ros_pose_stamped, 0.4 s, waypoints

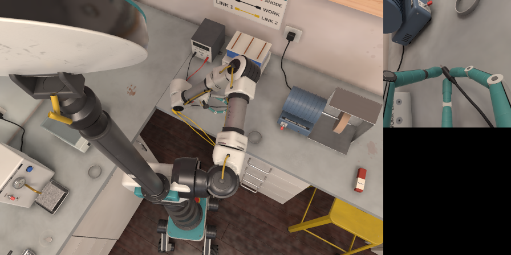R 483 -211 965, 6 -79 -61, -6 60 -80, 13, tips 0 -16 199, 9 6 202, -10 5 203. Base. Camera -176 -207 2282, 37 12 -92, 11 -99 -8
pose: {position: {x: 0.4827, y: -0.2112, z: 0.9652}, orientation: {x: -0.040, y: 0.895, z: -0.444, w: 0.016}}
gripper: {position: 0.0126}
thumb: {thumb_x: 0.0000, thumb_y: -0.0157, thumb_z: 0.1993}
index: {index_x: 0.0093, index_y: 0.0062, index_z: 0.2025}
middle: {middle_x: -0.0097, middle_y: 0.0055, middle_z: 0.2025}
base: {forward: 0.0000, left: 0.0000, turn_left: 0.000}

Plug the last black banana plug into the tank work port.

pose: {position: {x: 0.5622, y: -0.2372, z: 0.9741}, orientation: {x: -0.270, y: 0.855, z: -0.423, w: 0.132}}
gripper: {position: 0.0106}
index: {index_x: -0.0092, index_y: 0.0047, index_z: 0.1964}
middle: {middle_x: 0.0089, middle_y: 0.0036, middle_z: 0.1964}
base: {forward: 0.0000, left: 0.0002, turn_left: 0.000}
